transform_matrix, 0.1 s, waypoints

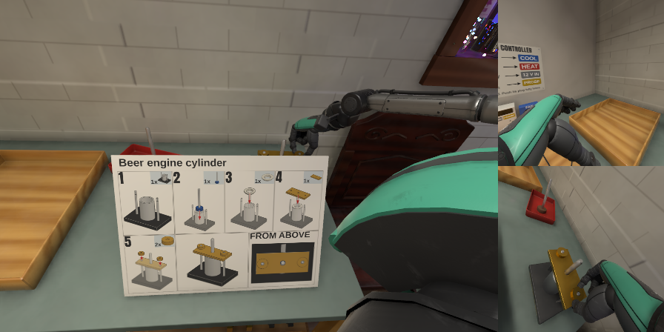R 404 -546 142, -1 0 -100, 100 0 -1, 11, tips 14 29 124, 16 66 126, 7 45 70, -10 41 63, -21 39 57. L 485 249 204, 61 -41 -67, -78 -48 -41, 96, tips 15 12 123, 21 -106 124, 4 -106 125, -13 -107 122, -28 -104 102. Base. Head -41 37. Camera 107 -58 555, 54 -53 -66, -65 -75 6
right matrix: 0.004 1.000 -0.011 0.404 1.000 -0.004 0.002 -0.546 0.002 -0.011 -1.000 0.142; gripper: 0.011; thumb: 0.014 0.029 0.124; index: 0.016 0.066 0.126; middle: 0.007 0.045 0.070; ring: -0.010 0.041 0.063; little: -0.021 0.039 0.057
left matrix: 0.152 -0.776 0.613 0.485 -0.775 -0.478 -0.414 0.249 0.614 -0.412 -0.673 0.204; gripper: 0.096; thumb: 0.015 0.012 0.123; index: 0.021 -0.106 0.124; middle: 0.004 -0.106 0.125; ring: -0.013 -0.107 0.122; little: -0.028 -0.104 0.102
base: 0.000 0.000 0.000
head: -0.717 0.644

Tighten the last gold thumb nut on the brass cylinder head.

right matrix: 0.006 1.000 -0.012 0.403 1.000 -0.006 0.003 -0.546 0.003 -0.012 -1.000 0.141; gripper: 0.016; thumb: 0.016 0.025 0.124; index: 0.014 0.070 0.126; ring: -0.010 0.041 0.062
left matrix: 0.152 -0.776 0.612 0.485 -0.774 -0.479 -0.414 0.249 0.614 -0.411 -0.674 0.204
head: -0.714 0.644
